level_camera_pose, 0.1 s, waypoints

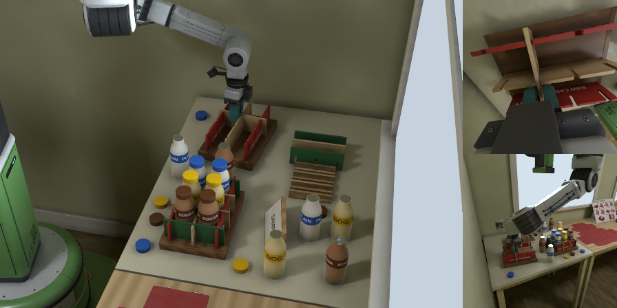R 12 1155 1624, -1 100 0, -36 0 -93, 18. Base. Camera 2029, 0 63 78, 100 0 0
R503789656499600500464500407018 B500500500

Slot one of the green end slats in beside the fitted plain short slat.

R503785656500600500464500407018
